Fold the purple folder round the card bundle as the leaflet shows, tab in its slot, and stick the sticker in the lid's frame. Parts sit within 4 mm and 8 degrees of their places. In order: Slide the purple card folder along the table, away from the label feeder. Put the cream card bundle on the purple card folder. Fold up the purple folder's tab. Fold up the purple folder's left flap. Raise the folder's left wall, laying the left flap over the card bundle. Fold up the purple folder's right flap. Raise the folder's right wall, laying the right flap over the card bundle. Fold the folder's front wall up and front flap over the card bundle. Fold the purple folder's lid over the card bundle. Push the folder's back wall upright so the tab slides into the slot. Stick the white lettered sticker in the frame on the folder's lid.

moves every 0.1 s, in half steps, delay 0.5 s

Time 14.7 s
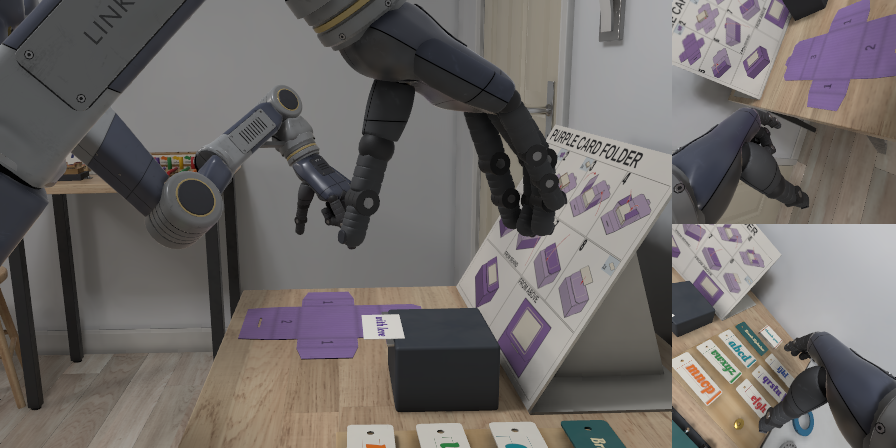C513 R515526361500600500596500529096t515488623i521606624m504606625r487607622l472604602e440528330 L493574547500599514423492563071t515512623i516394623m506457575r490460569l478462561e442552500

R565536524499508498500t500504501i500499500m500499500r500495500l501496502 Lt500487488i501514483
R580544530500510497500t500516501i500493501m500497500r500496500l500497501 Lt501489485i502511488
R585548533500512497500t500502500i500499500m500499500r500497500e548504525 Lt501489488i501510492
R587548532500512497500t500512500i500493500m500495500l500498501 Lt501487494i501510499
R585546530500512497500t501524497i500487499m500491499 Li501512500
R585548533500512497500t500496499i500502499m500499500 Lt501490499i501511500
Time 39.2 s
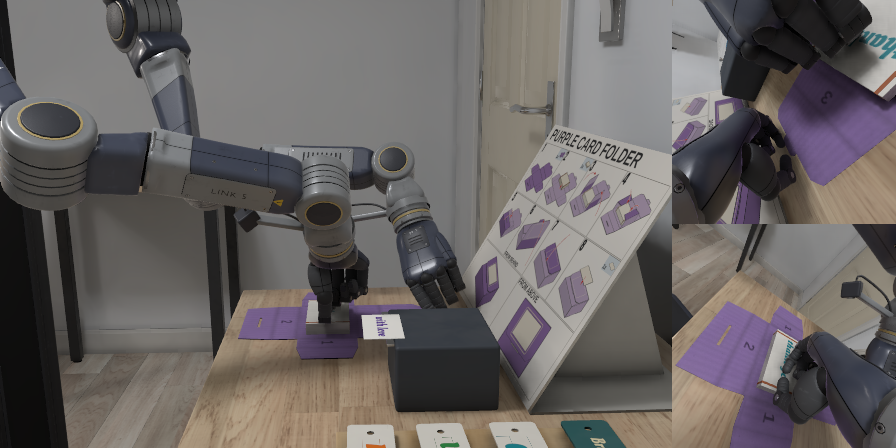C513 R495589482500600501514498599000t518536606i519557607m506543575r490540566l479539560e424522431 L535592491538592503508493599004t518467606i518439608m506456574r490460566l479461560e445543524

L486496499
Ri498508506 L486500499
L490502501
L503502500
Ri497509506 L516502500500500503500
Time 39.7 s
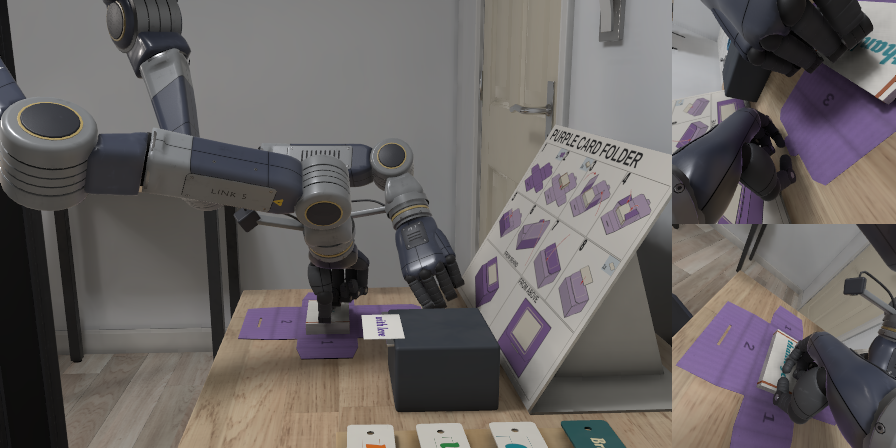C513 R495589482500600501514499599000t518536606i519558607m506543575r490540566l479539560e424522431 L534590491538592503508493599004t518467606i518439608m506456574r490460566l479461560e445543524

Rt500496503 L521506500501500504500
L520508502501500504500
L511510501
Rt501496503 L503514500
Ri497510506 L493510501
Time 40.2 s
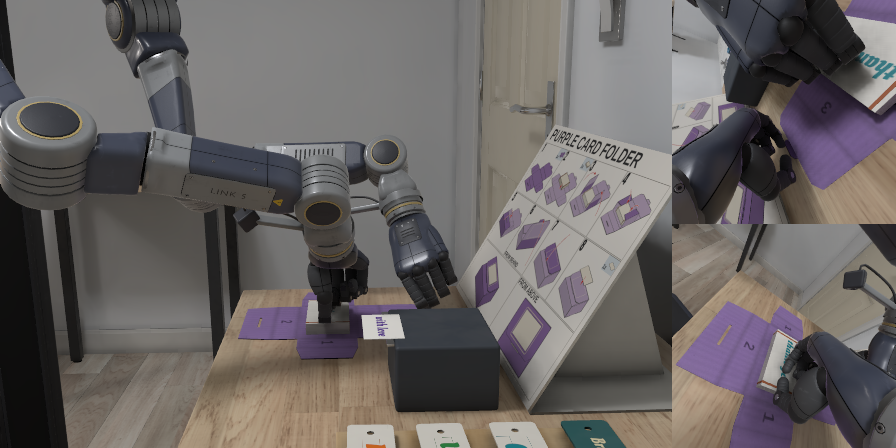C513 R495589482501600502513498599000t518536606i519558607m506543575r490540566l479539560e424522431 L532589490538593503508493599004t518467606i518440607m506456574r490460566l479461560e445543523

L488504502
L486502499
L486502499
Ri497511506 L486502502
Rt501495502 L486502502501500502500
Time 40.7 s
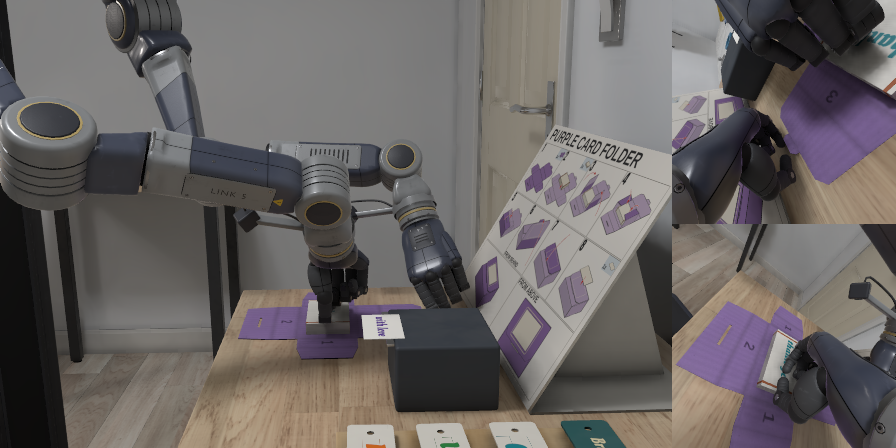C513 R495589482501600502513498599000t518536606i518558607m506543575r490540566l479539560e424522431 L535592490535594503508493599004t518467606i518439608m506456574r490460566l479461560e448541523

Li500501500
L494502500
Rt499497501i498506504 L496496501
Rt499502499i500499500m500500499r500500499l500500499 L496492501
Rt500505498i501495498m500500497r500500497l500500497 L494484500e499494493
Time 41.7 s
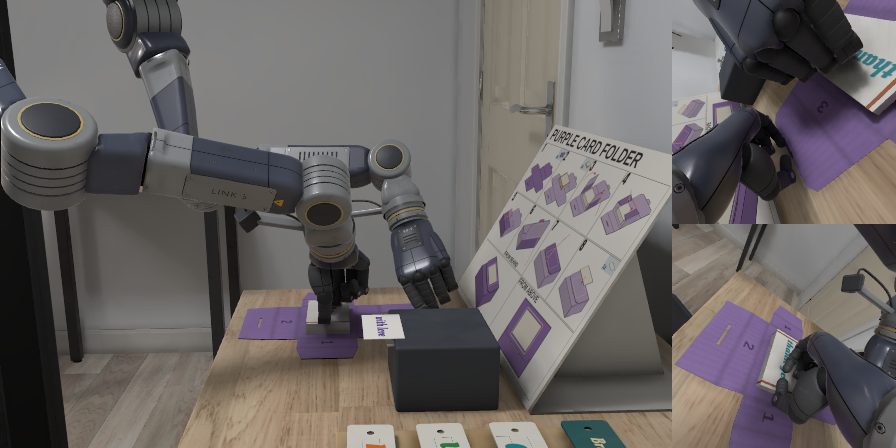C513 R495589482500600502513498599002t518534606i518559607m506543574r490540566l479539559e424522431 L531591491535594504508493599004t518467606i518439609m506456574r490460566l479461560e444544524

Rt500498502i499502503m500500497r500501497l500500498 L470472499503500529500
Ri499503503m500500497l500501498 L470478499503498529500i500501499
Rt500497503i499504504m500501498r499502500l500501500 L474484501502498524500
Rt500496503m500501501r499501501l500500501 L480490501503500519500
Rm500500503r500500503l500500502 L490496501
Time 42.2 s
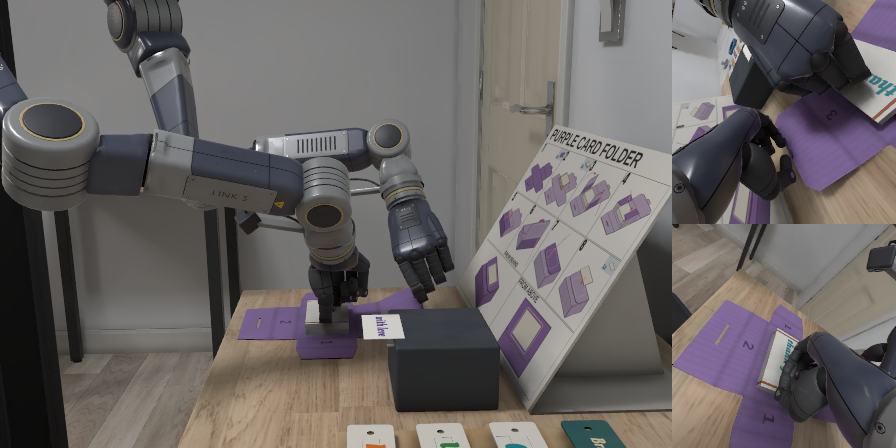C513 R495590482500600501514499599000t518541603i520553603m506543569r490540560l479540555e424522432 L529583491530595504508494600004t518467606i518439608m506456574r490460566l479461560e445542522

Ri499504504l500499503
Rm500500503r500499503 L497500500500500500500
Rt500496503m500500503l501499502
Ri499504504r500500502l501500502 Li500500501
Rm500500502r500500502
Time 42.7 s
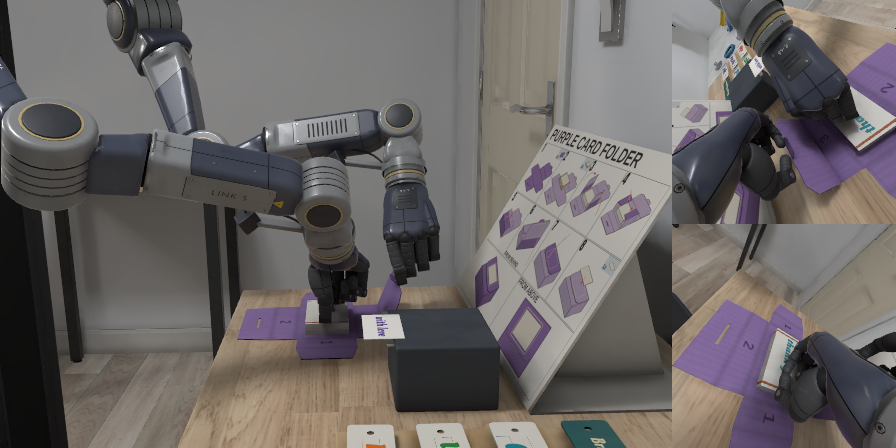C513 R495589482500600501514499599000t518541603i520554603m506544566r490542559l479541553e424522432 L521578490507600506508493599003t518466606i518440607m506456574r490460566l479461560e449538519

Rl500500501 L501498502
L511490504500498500500
Rm500500501r500500501l500500501 L521482509500494500500
L517482523500484497500
L505488540500472497500
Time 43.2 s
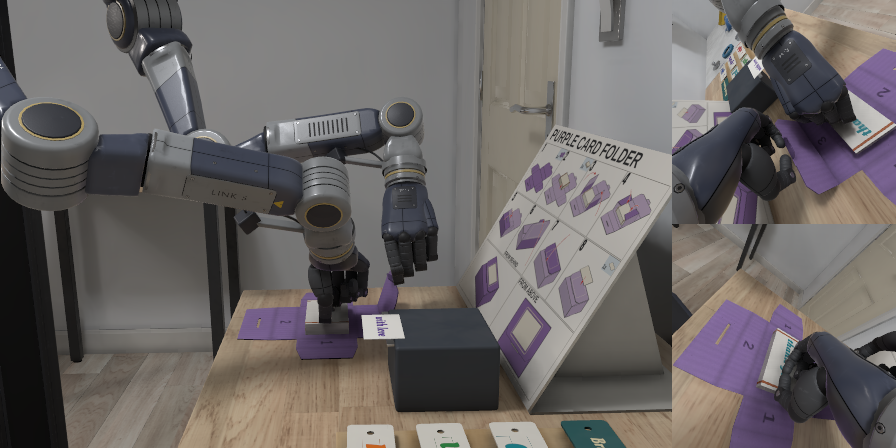C513 R495589482500600501514499599000t518540603i520554603m507544571r490541563l479539557e424522432 L520577490506600506508493599003t518466606i518440607m506457574r490460566l479461560e449538519

L497492549500466497500e473516505
L496492551500466497500e470516505
L491496545502466496500e467522507
L484500540503466495500e459526511
L476500533503466495500
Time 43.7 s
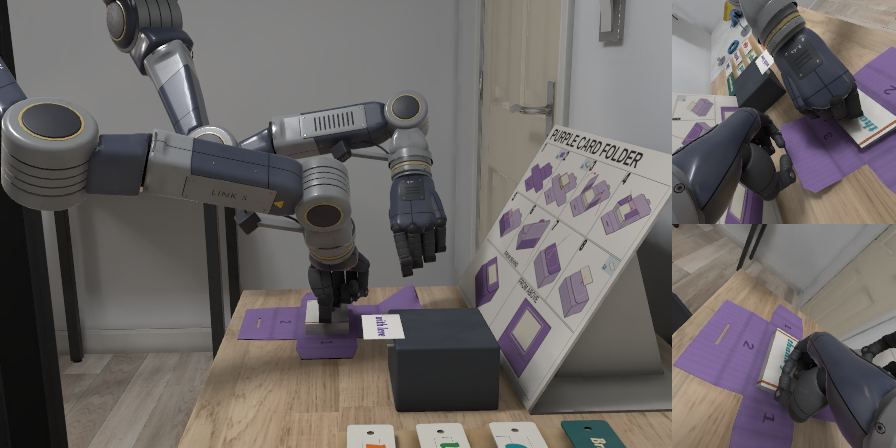C513 R495589482500600501514499599000t518540603i520554603m507544572r490541565l479539558e424522432 L524574494506600507500493600003t518466606i518440608m506457574r490460566l479461560e450538520

L470502530505466496500
L468506530506464495500
L468506527506466495500
L465504527506466495500
L465504527505466496500
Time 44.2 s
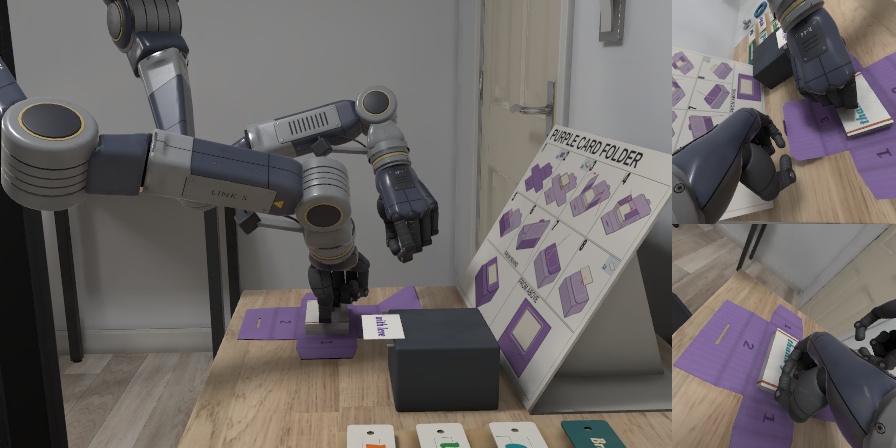C513 R495589482500600501514499599000t518540603i520554604m507544572r490541565l479539559e424522432 L522573505507599510471493595003t518466606i518440608m506457574r490460566l479461560e442543521

L468506527505466496500
L468506527506466495500
L465506527506466495500
L465506527505464496500
L468506527505464496500
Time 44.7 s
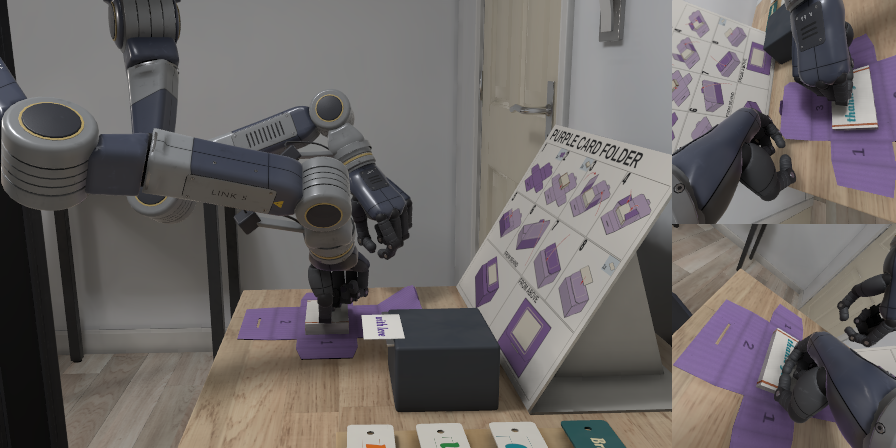C513 R495589482500600501514499599000t518540603i520554604m507544572r490541565l479539559e424522432 L512574514508598518438491578003t518466606i518440608m506457574r490460566l479461560e423552532

L468506524506466495500
L470510520506466495500
L473518515506466495500
L475528508510466497500
L477536501512466498500
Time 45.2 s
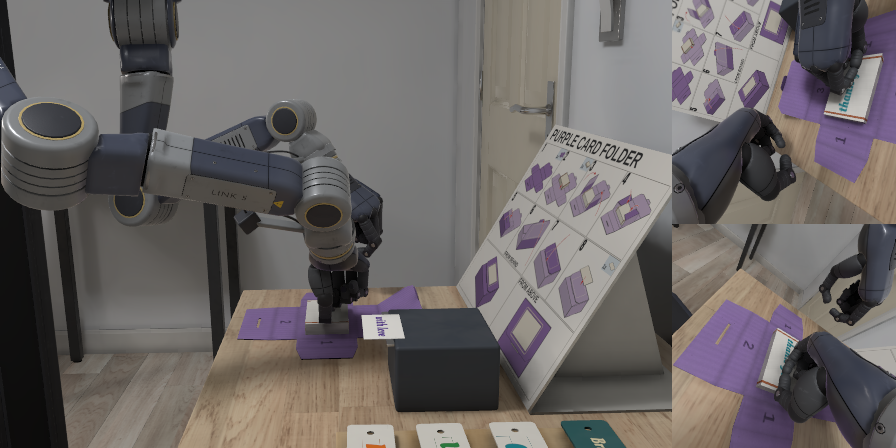C513 R495589482500600501514499599000t518540603i520554604m507544572r490541565l479539559e424522432 L503576522506597524416491554003t518466606i518440608m506457574r490460566l479461560e414556551

L482536497512470498500
L485534494510476497500
L489532496506484498500
L495530497
L499518498
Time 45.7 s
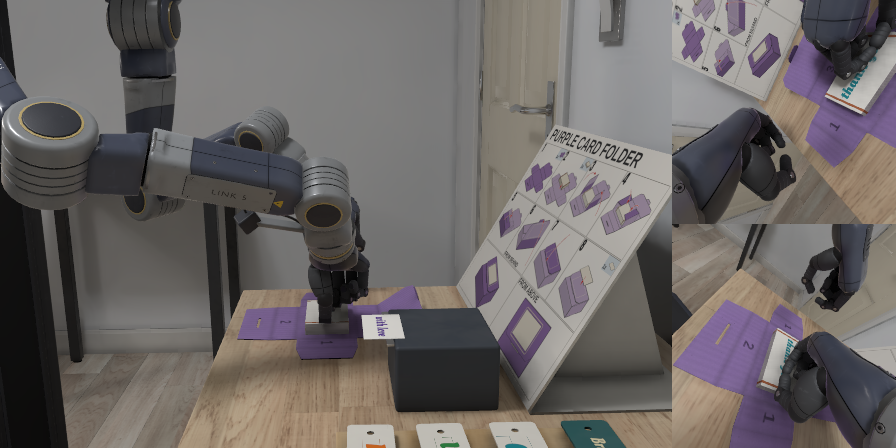C513 R495589482500600501514499599000t518540603i520554604m507544572r490541565l479539559e424522432 L496580527502595531404493527003t518466606i518440608m506457574r490460566l479461560e415556565

hold
hold
L497504500501500502500
L496510498
L495514497498498501500
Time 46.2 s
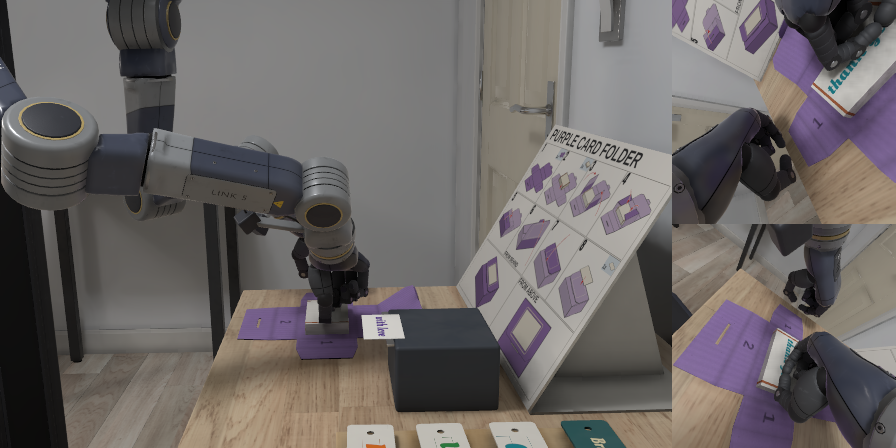C513 R495589482500600501514499599000t518540603i520554604m507544572r490541565l479539559e424522432 L493589526497592538401494508003t518466606i518440608m506457574r490460566l479461560e415556564

L495512497
L496506495
L496502493
L498502488
L498502488i500499500
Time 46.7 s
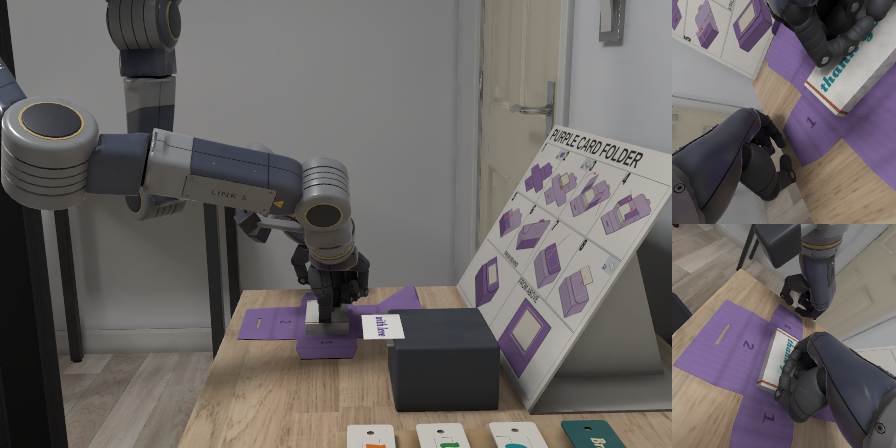C513 R495589482500600501514499599000t518540603i520554604m507544572r490541565l479539559e424522432 L492591526496592538401493508003t518466606i518440608m506457574r490460566l479461560e415556564

Li500499500
hold
L499496493
L501490492
L499482490
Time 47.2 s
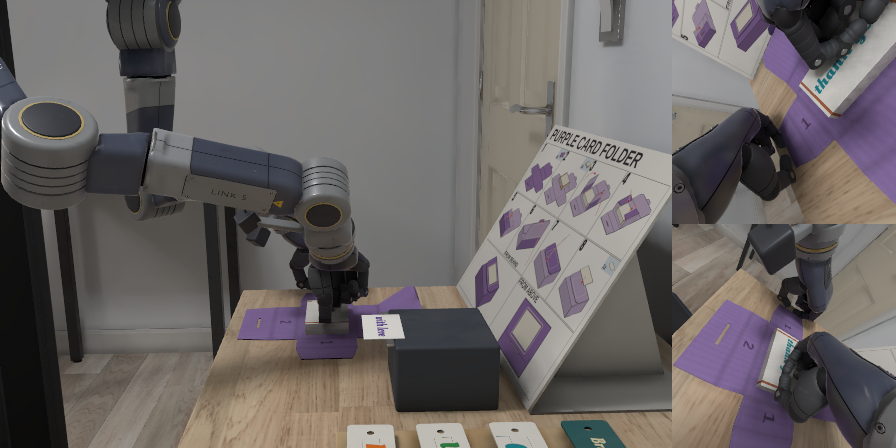C513 R495589482501600501514499599000t518540603i520554604m507544572r490541565l479539559e424522432 L492592524496592538400493507003t518466606i518440608m506457574r490460566l479461560e415556564

L498474486
L499472480
L501474473
L500480466e489498447
L498488463
L496498461
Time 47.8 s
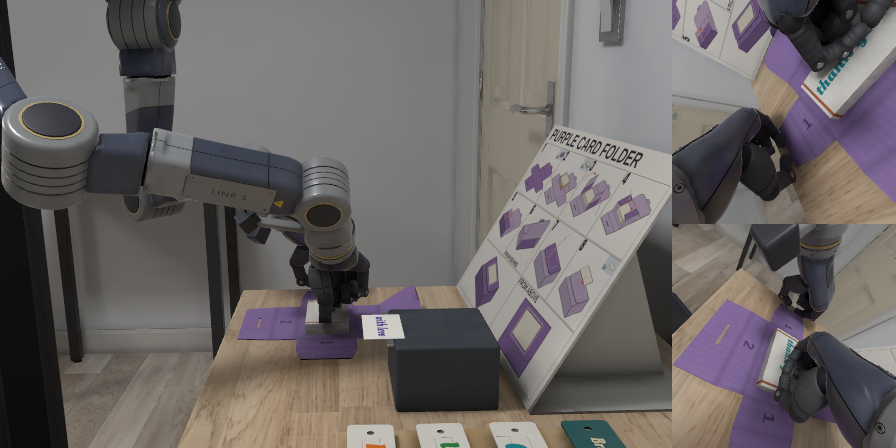C513 R495589482500600501514499599000t518540603i520554603m507544572r490541565l479539559e424522432 L492589524496592538400493507004t518466606i518439608m506457574r490460566l479461560e415556561

L499506464
L498514473497500503500
L499518483490500503500i500500502
L499520493484498503500
L498518501484498503500
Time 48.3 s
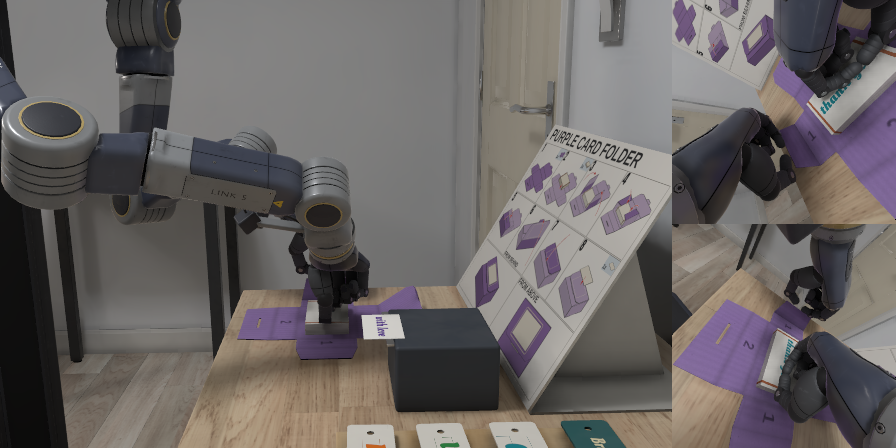C513 R495589482501600501514499599000t518540603i520554604m507544572r490541565l479539559e424522432 L492584518496593537400493507004t518466606i518439607m506457574r490460566l479461560e413556552

L500514506491498502500i499500502
hold
hold
hold
hold
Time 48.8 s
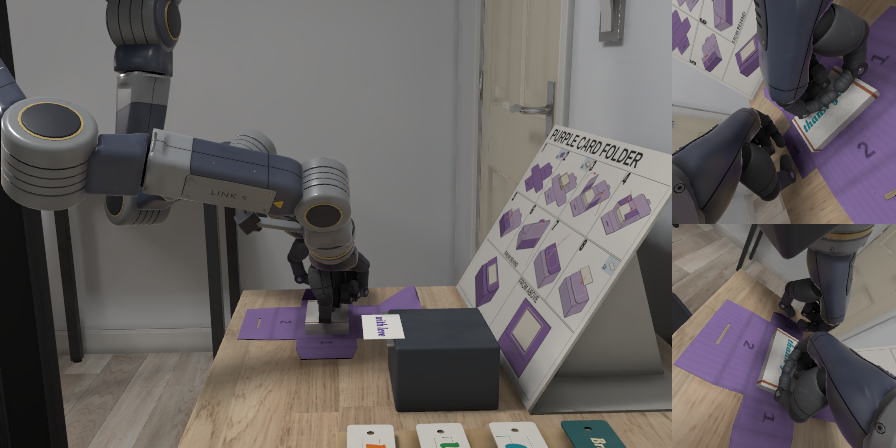C513 R495589482501600501514499599000t518540603i520554604m507544572r490541565l479539559e424522432 L492586509496596529401493508004t518466606i519440607m506457574r490460566l479461560e413556549

hold
L498502501i500500499
hold
L500502500
hold
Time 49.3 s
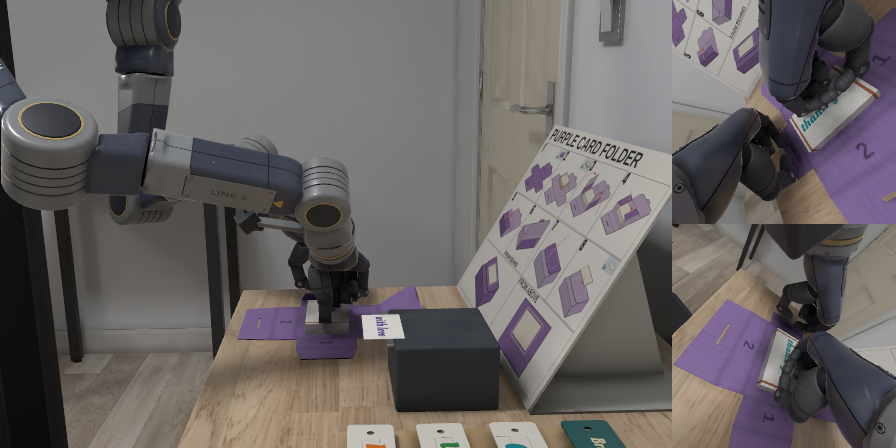C513 R495589482501600501514499599000t518540603i520554604m507544572r490541565l479539559e424522432 L492588510495596527401492507004t518466606i518439609m506457574r490460566l479461560e413556550

hold
L499500511492500499500
L498498523484500500500
L499500530486500502500
L499506530488498502500
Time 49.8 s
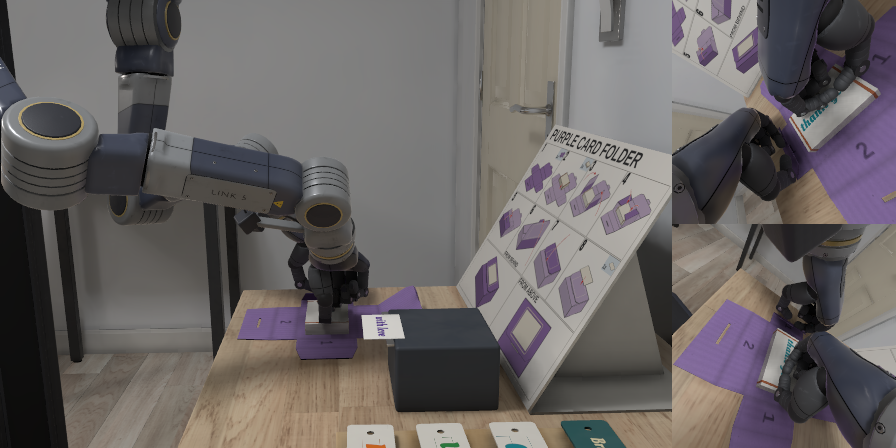C513 R495589482501600501514499599000t518540603i520554604m507544572r490541565l479539559e424522432 L492588510495596527401492507004t518466606i518439608m506457574r490460566l479461560e413556550

L499514524491498502500
L499516517
L499518508497500500500
L498520501
L500512494
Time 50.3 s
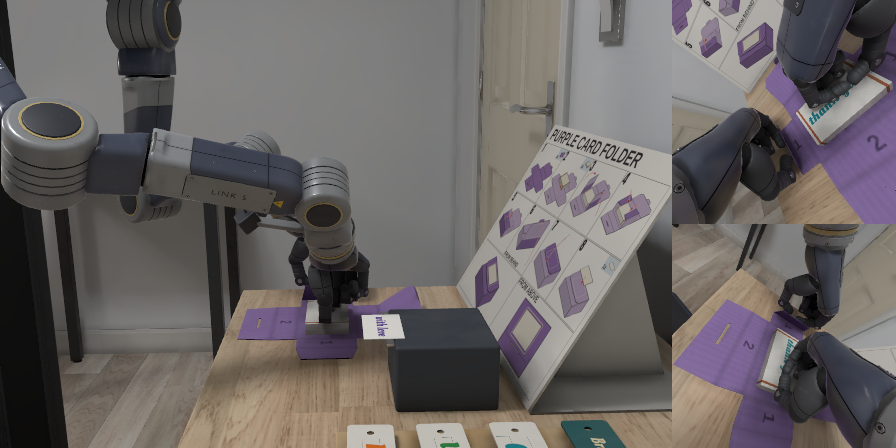C513 R495589482501600501514499599000t518540603i520554604m507544572r490541565l479539559e424522432 L492588515494598518401493508004t518466606i518439608m506457574r490460566l479461560e414556559

L498504488
L498504486
L498504486
hold
L498502491
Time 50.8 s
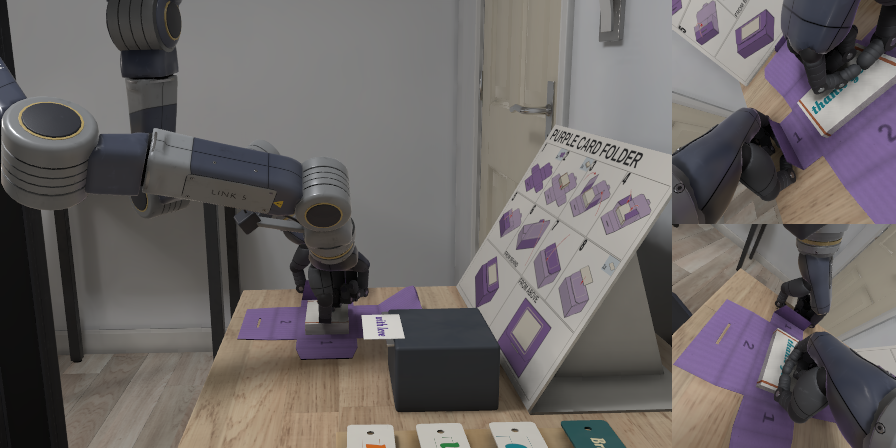C513 R495589482501600501514499599000t518540603i520554604m507544572r490541565l479539559e424522432 L492592518494599514401493507003t518466606i518440607m506457574r490460566l479461560e416556569

L498498494i500498502
L498494494
L499488493
L499480490497502500500
L498476486493500501500i500499500
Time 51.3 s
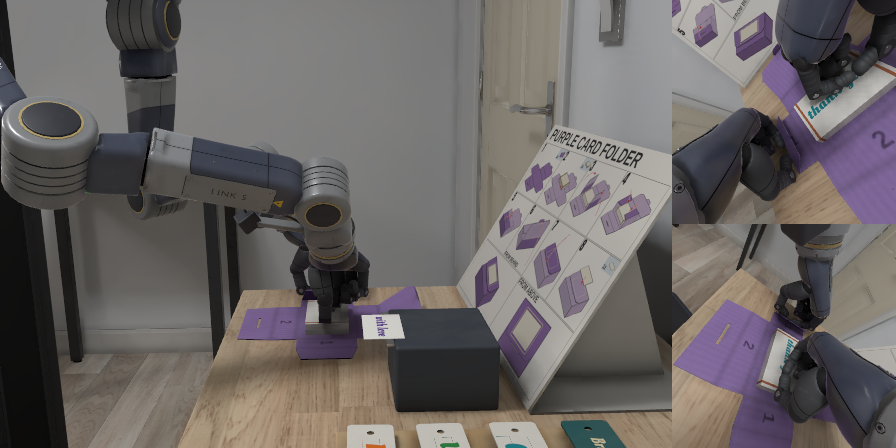C513 R495589482501600501514499599000t518540603i520554604m507544572r490541565l479539559e424522432 L492592516494599514400493507003t518466606i518440607m506457574r490460566l479461560e416556566

L499476480490500501500
L498478473487500500500
L498484470484500503500
L499494467484500503500
L499504464486500502500
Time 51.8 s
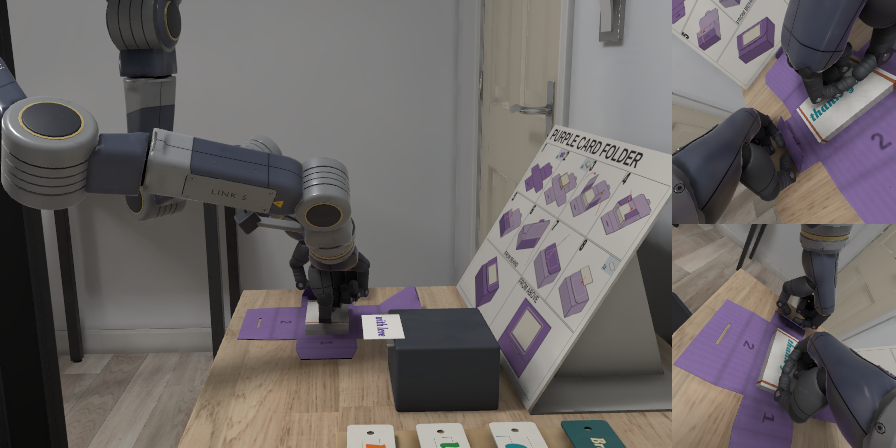C513 R495589482501600501514499599000t518540603i520554604m507544572r490541565l479539559e424522432 L492590515494599513401493507004t518466606i518439609m506457574r490460566l479461560e415556564

L497514469491502502500
L496518477i499498502
L498516488500500503500
hold
Li499499501
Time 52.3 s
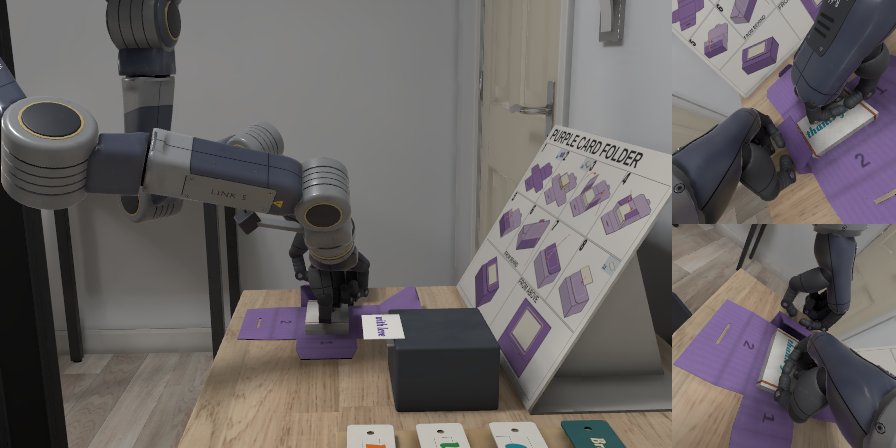C513 R495589482501600501514499599000t518540603i520554604m507544572r490541565l479539559e424522432 L492585508493600500400493507003t518466606i518440607m506457574r490460566l479461560e414556560

hold
hold
hold
Li500501500
hold
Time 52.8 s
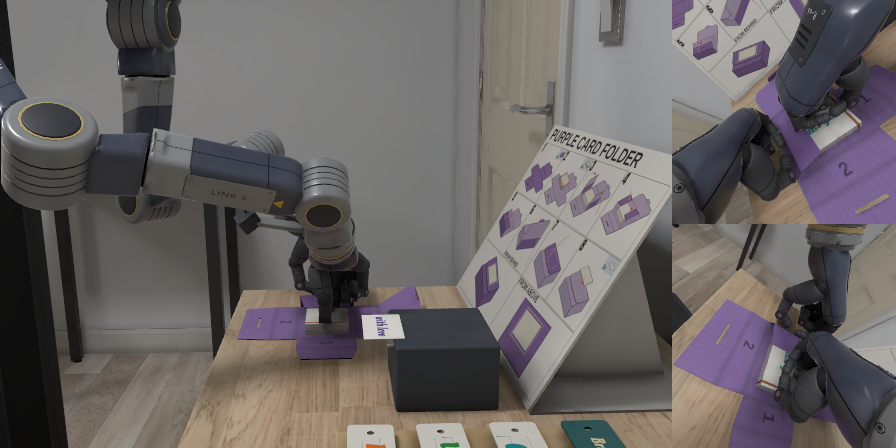C513 R495589482500600501514499599000t518540603i520554604m507544572r490541565l479539559e424522432 L492587503492600497401492508004t518466606i518438608m506457574r490460566l479461560e414556558

hold
Li500501499
hold
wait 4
R500500500500500500500
hold
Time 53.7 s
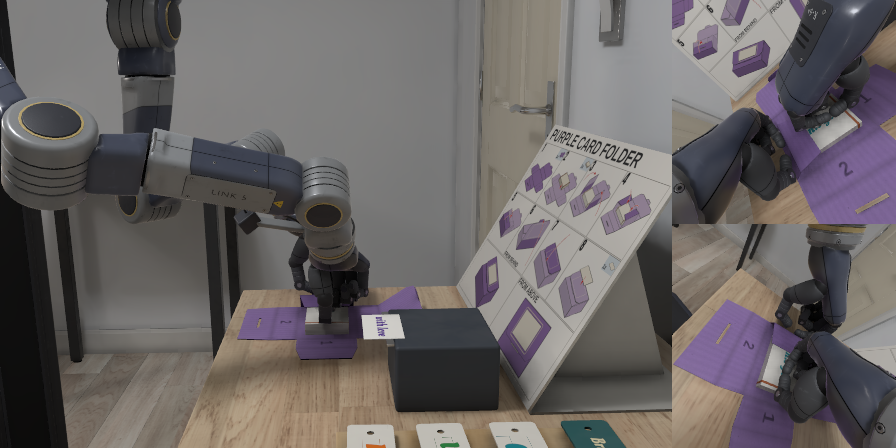C513 R495589482501600501514499599000t518540603i520554604m507544572r490541565l479539559e424522432 L492587504492600497401492508004t518466606i518439608m506457574r490460566l479461560e414556558

R498502501t499497502i499504503m500500501
hold
R498498501500500500500
hold
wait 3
L497484518t499508501i498491499
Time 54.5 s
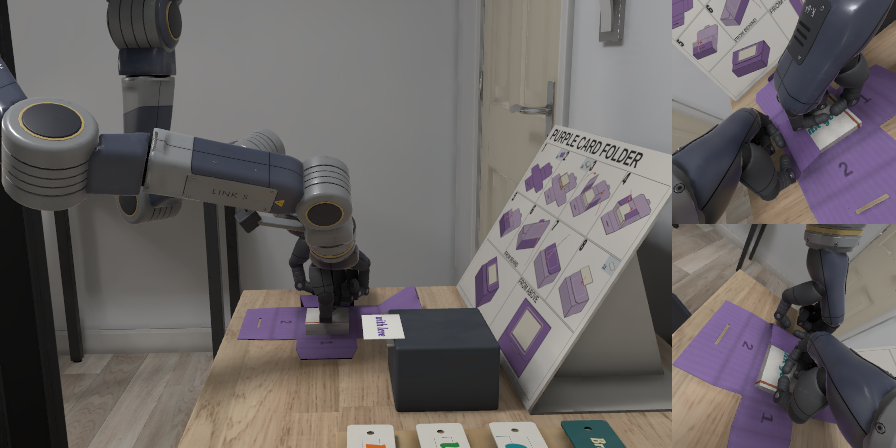C513 R495589482500600501514499599000t518537605i519556606m507544573r490541565l479539559e424522432 L492587503492600497401492508004t518466606i518439608m506457574r490460566l479461560e414556558

R497498500t500497501i499503501r500500501 L498468535500502500500t498516502i497480499
R495484497497502500500t500495502i499504501m500500501l500500501 L505464540499512498500t497516501
R490468495497504500500t500496500i499504500 L510468533500522500500t498510500i499491500
R489454491497508500500 L516468526500530500500t500504499i500499500
R491450484496514498500 L520470520500534500500
R491464476496524495500 L519478513499536498500
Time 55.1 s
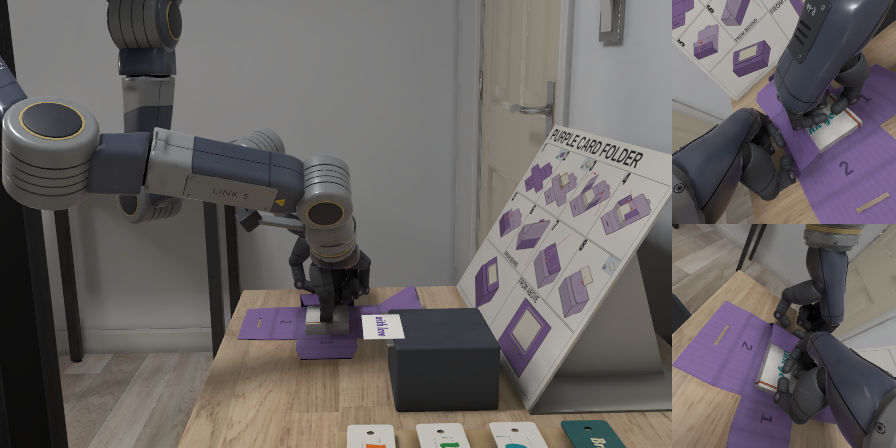C513 R495589482500600502514498599000t517536606i519558607m507544573r490541565l479539559e424522431 L492585506492600497401492508011t517471607i517434607m506457574r490460566l479461560e414556561

R488482473495530494500e465500459 L517486504499536498500
R488490473492534494500 L514492498499536498500
R490492472492534494500 L515494493496536498500
R488494471492534494500 L516496491496536498500
R488494471491534492500 L516496491497536497500
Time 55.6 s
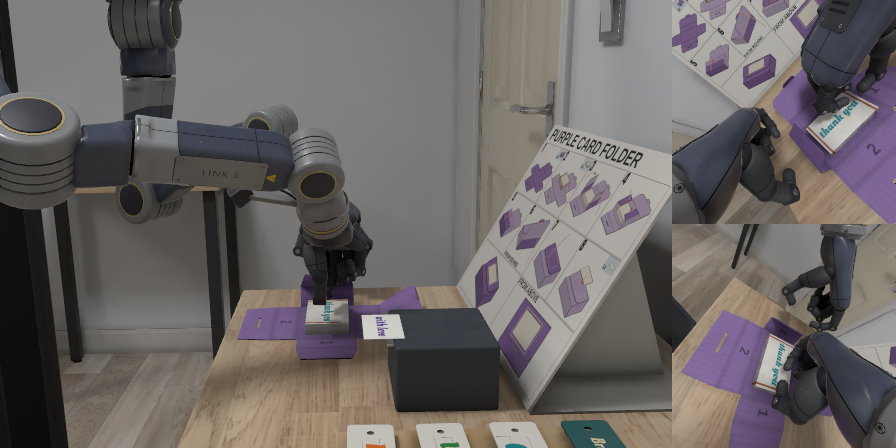C513 R494580480501600499520501598006t517532606i518562607m507544574r490541566l478539559e421520425 L496577513492600498404492528031t516484607i516421607m506457574r490460566l479461560e414556557

R490494472491534492500 L518496490497538497500
R491496474492532494500e476498481 L515496490496538498500
R492500475492532494500 L515496490496536498500
R495502478490534495500 L515498490496536498500
R496504483490534495500 L514498488497536500500e541482465
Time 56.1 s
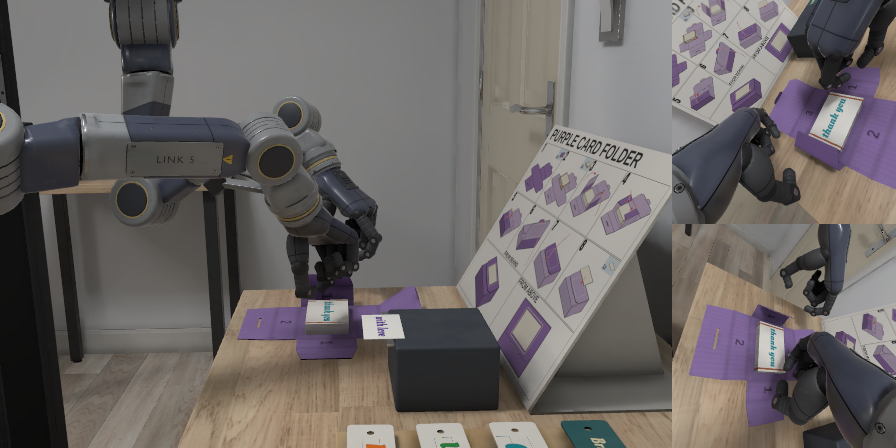C513 R491577471505599491549505587006t517532606i518562607m507544574r490541566l478539559e411521415 L501575512492600498419495559031t516484607i516421607m506457574r490460566l479461560e417555543

R496508485490534495500 L511500485497536500500e541482471
R497510484489534493500 L509504477499536498500e536484478
R497510484488534495500 L505506469499536498500
R497510484489532496500 L502508465499536498500
R500510484490532495500 L500512463500534500500
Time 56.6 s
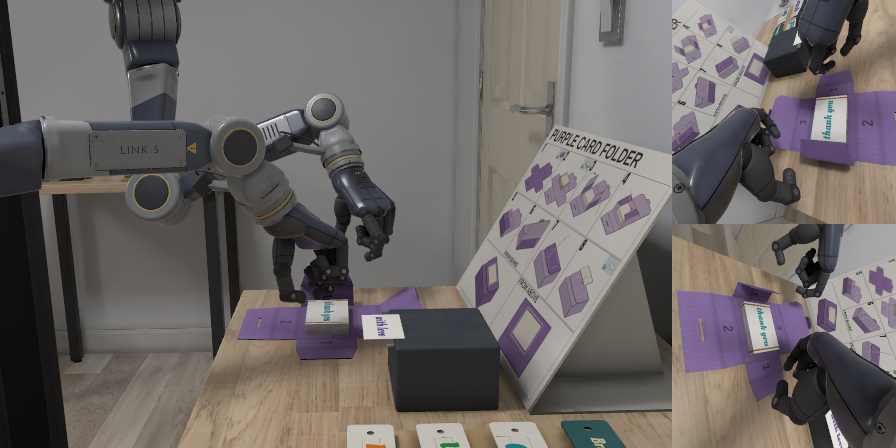C513 R489576463507598480576508564006t517532606i518562607m507544574r490541566l478539559e403522411 L506574509493600498447498585031t516484607i516421607m506457574r490460566l479461560e429550530

R500510484489534493500 L499518467500532500500
R498514486489532493500 L499524474500528500500
R498522488492526496500 L499540483500516500500
R497530490496518498500e506508513 L498554491
R498536491497512500500 L497556497
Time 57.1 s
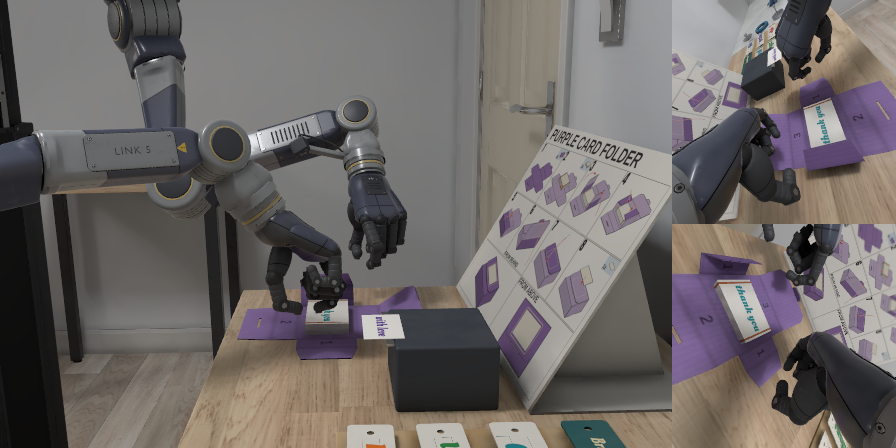C513 R489579459504595470591509540006t517532606i518562607m507544574r490541566l478539559e402527414 L508575502493600498476500597031t516484607i516421607m506457574r490460566l479461560e437547526

R499538493499508498500 L499546498
R497524497500504500500 L497532500
L498522501
L498518501
L498522501
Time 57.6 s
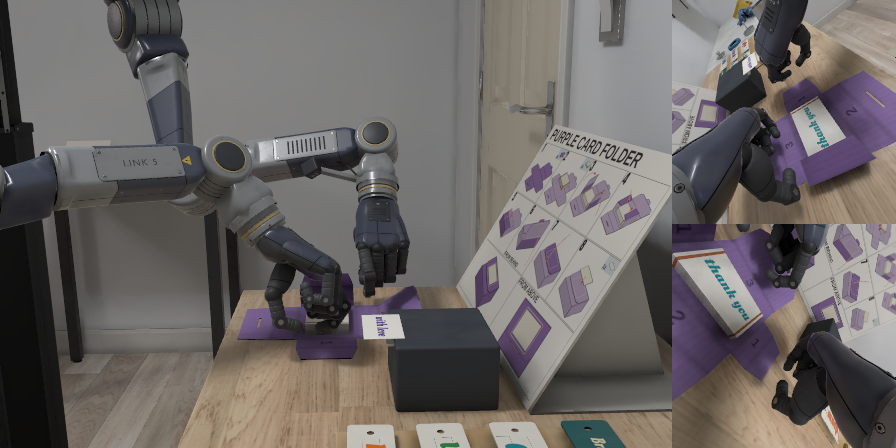C513 R489584455499593463599507514006t517532606i518562607m507544574r490541566l478539559e403531419 L508585496493600500495499600031t516484607i516421607m506457574r490460566l479461560e440546526

L498524501
R503502500
Li500501501
Lt499502501
Lt498502501
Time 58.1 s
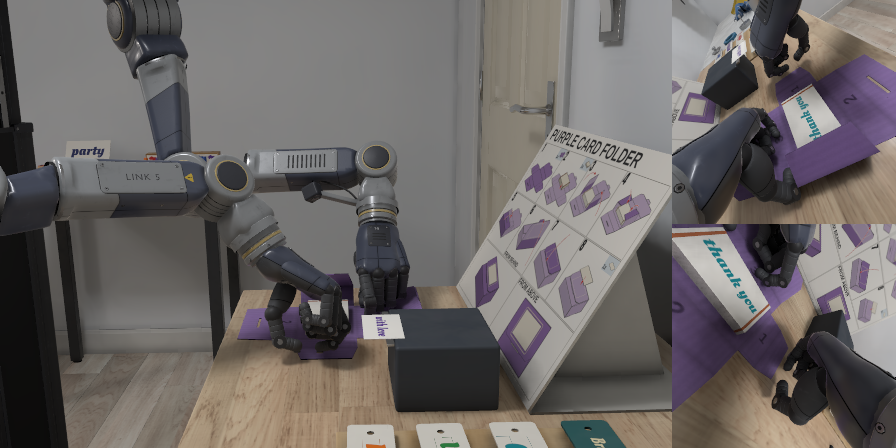C513 R488589454498593462599507510006t517532606i518562607m507544574r490541566l478539559e403533421 L508592496493600500495500600030t516484607i516421607m506457574r490460566l479461560e439547527

hold
R503500500 Li499500501
Lt497501501
R503500500
hold
hold
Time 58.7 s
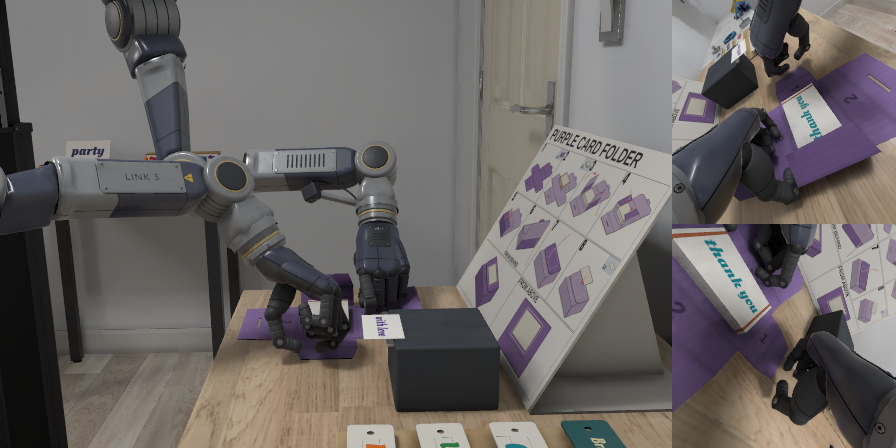C513 R488589454497593462599507510006t517532606i518562607m507544574r490541566l478539559e403533421 L509592495494600501495499600030t517484607i516422607m506457574r490460566l479461560e439547527

R503506500 Lt496501501i499499501
R502510499500502500500
R500512500
R500512500 Li499498501
R500510503
R501504507 L497524503
R502502512
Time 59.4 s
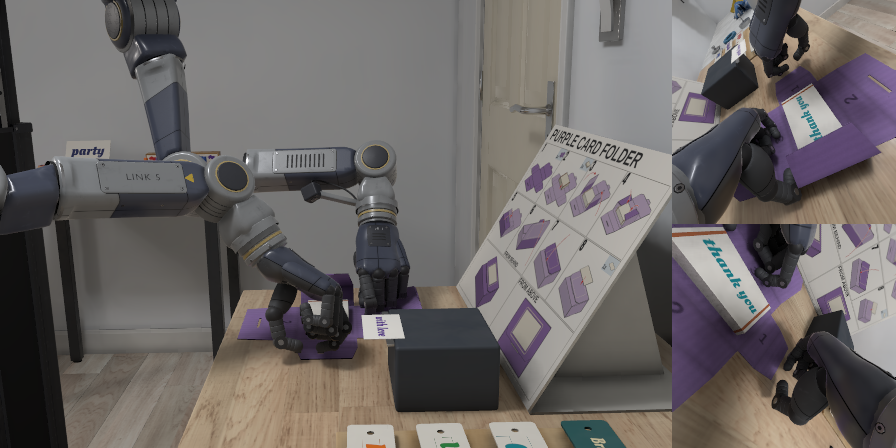C513 R489590453498593462599507510006t517532606i518562607m507544574r490541566l478539559e403533421 L508592495494600501495499600030t517484607i516422607m506457574r490460566l479461560e439547527

R502502512500500500500i500501501 Lt495502501
R501502510500500500500
hold
R501496510 Li499497501
R501490510
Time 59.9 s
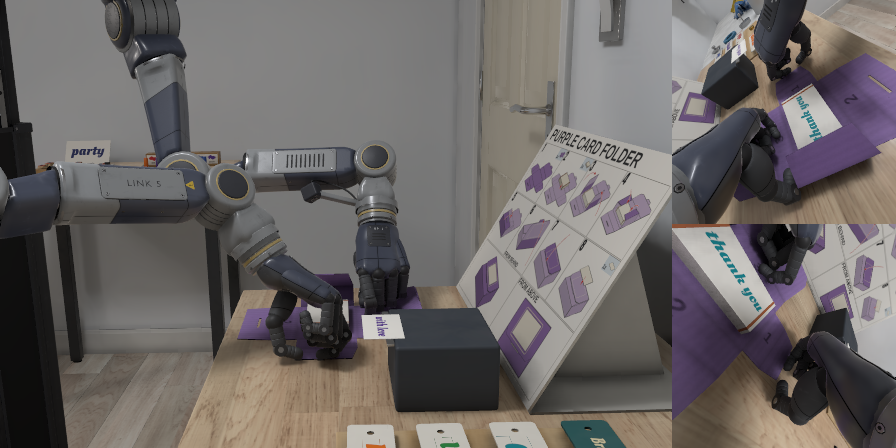C513 R489592454497593462599507509006t517532606i518562607m507544574r490541566l478539559e403534422 L508592495494600501495499600030t517484607i516422607m506457574r490460566l479461560e439547527

R502482512 Lt496501500
R503476516
R502474521 Lt496500500
R503476529 Li499497502
R501482536
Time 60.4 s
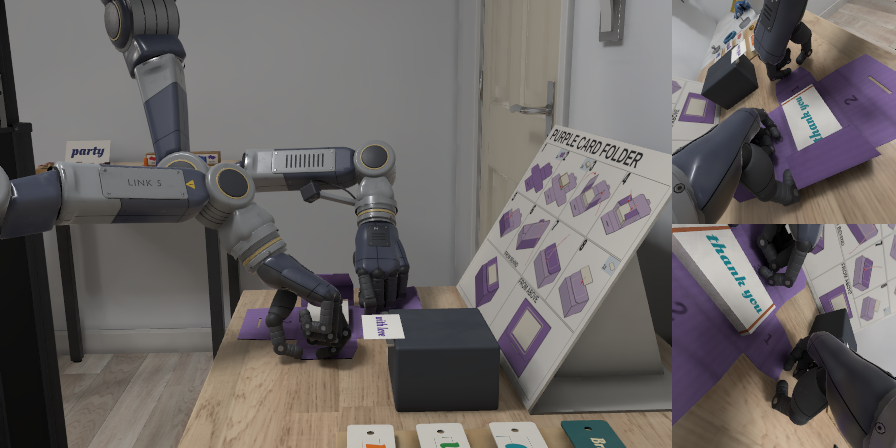C513 R488592454497592462599507508007t517532606i518563608m507544574r490541566l478539559e403534422 L508592495494600501494499600031t516485607i516422607m506457574r490460566l479461560e439547527

R501488538i500501500e522494510
R499498540e522494513
R501508536
R500514528505500503500
R501518520511502504500i499502502
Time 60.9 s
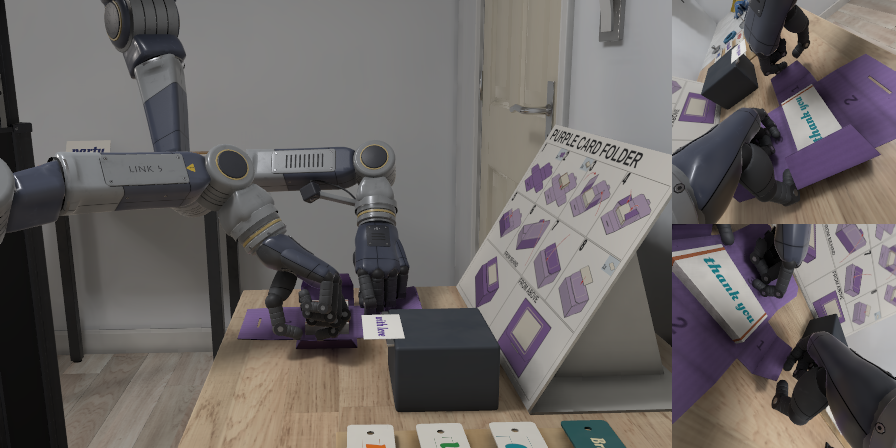C513 R489585458498592462599506508006t517532606i518562607m507544574r490541566l478539559e406532423 L508592495494600501494499600031t516485607i516422607m506457574r490460566l479461560e439547527

R501520510515502503500
R501520504515502503500
R500516497510502502500 Lt497501501
Ri499502503
Li500499501
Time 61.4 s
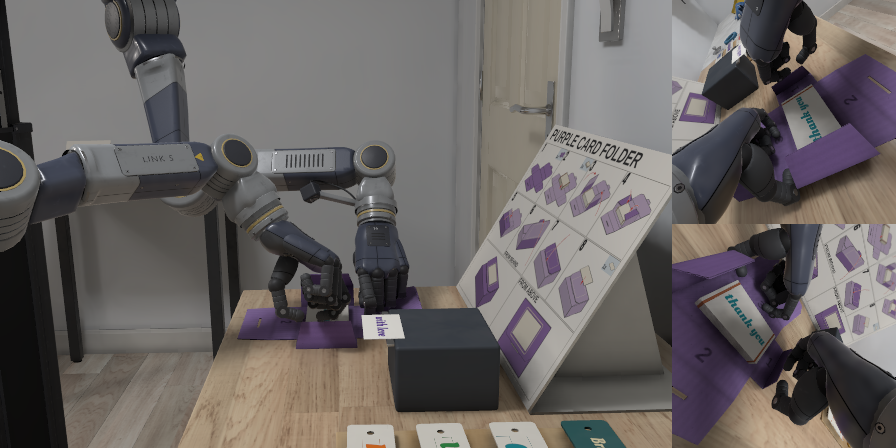C513 R489584466498593464599506509006t517532606i518562606m507544574r490541566l478539559e409532426 L508592495494600500494499600031t516485607i516421608m506457574r490460566l479461560e439547527

Ri499503503
Ri499503503
R501508489500502503500 Li499499501
R501502489507500502500
R502500480514500501500
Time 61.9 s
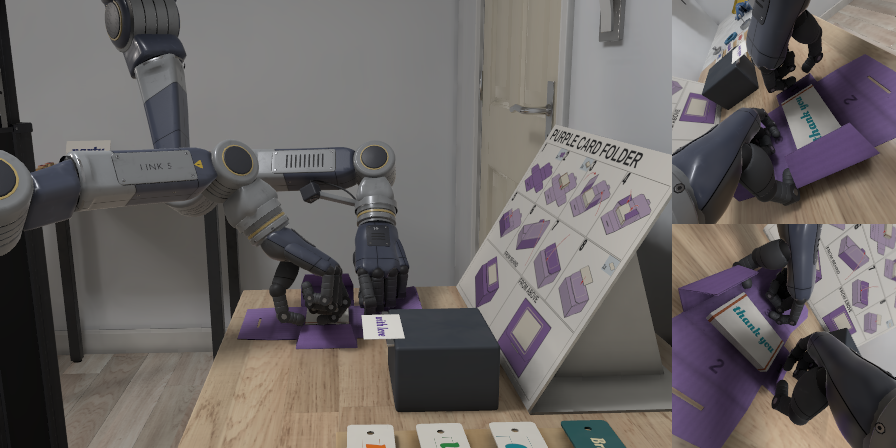C513 R489587469497596474599506509006t517532606i518562607m507544574r490541566l478539559e407534426 L508592495494600500494500600031t516484607i516421608m506457574r490460566l479461560e439547527

R502502472514500501500i500499499
R503506469513502502500
R501514476508502501500i500498498
R500518484506500500500
R500520494i500499499
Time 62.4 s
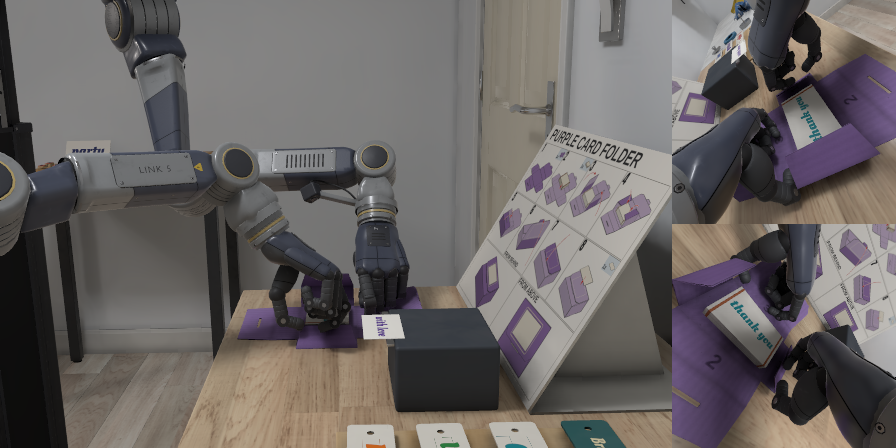C513 R489588467496597475599507509007t517532606i517565610m507544574r490541566l479539559e406534425 L508592495494600501495499600031t516485607i516421607m506457574r490460566l479461560e439547527

R503520500
R502514506
R502504512
R500502516
R500502516e508498501
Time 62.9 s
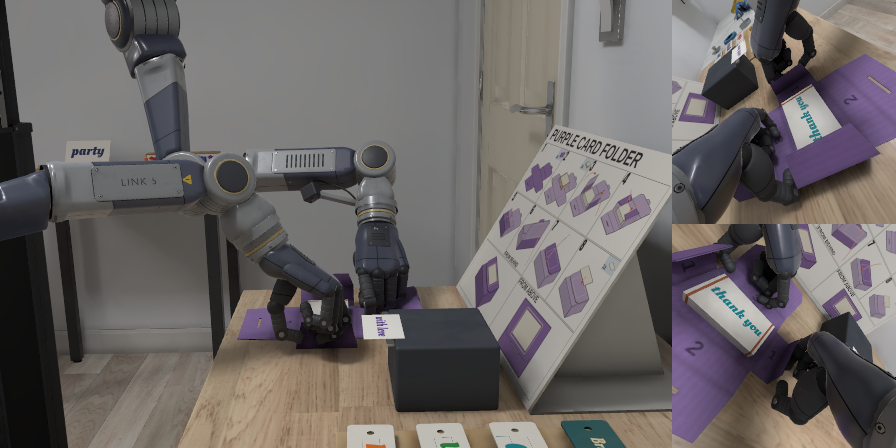C513 R488590461495599485599507509007t517531606i518563608m507544574r490541566l479539559e400535422 L508592495494600501495499600031t516485607i516421607m506457574r490460566l479461560e439547527

R500502513
Li500499502
R502498509
R502492509
R501486510 Li499499501
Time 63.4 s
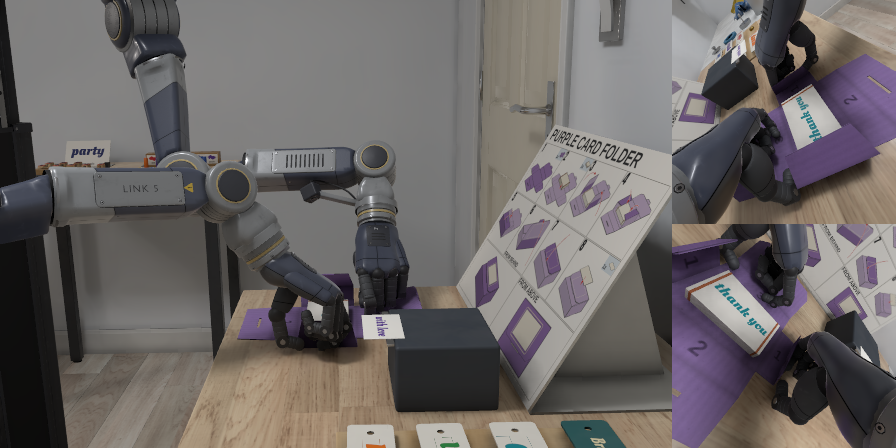C513 R489592463495599485599507509007t517532606i518563607m507544574r490541566l479539559e401536423 L508592495494600501495499600031t516485607i516421607m506457574r490460566l479461560e439547527

R502482512503498500500
R503478516506500500500
R501476520511500501500
R501480526514500501500 Lt497500500
R500488528515500503500
